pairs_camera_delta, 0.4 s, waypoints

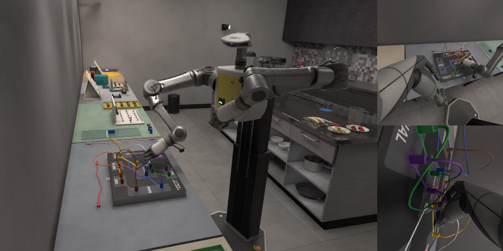R -236 182 1574, -72 43 54, -44 31 -84, 1, tips 18 38 122, 19 61 124, 7 49 68, -11 46 60. L 138 -7 1161, 4 48 88, 93 -33 14, 14, tips 16 -29 122, 18 -72 124, 7 -47 80, -11 -43 71. Base. Camera 759, 4 -95 -32

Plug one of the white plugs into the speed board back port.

R: position x=+0 y=+8 z=+2 rotation rx=+0.8 ry=+0.2 rz=-0.3 grip=-1 thumb thumb_x=+1 thumb_y=+15 thumb_z=-6 index index_x=+3 index_y=-16 index_z=-8 middle middle_x=+0 middle_y=+0 middle_z=-1 ring ring_x=+0 ring_y=+0 ring_z=+0 | L: position x=+0 y=+0 z=+0 thumb thumb_x=+0 thumb_y=+0 thumb_z=+0 index index_x=+0 index_y=+0 index_z=+0 middle middle_x=+0 middle_y=+0 middle_z=+0 ring ring_x=+0 ring_y=+0 ring_z=+0 | base forward=+0 left=+0 turn_left=+0.0
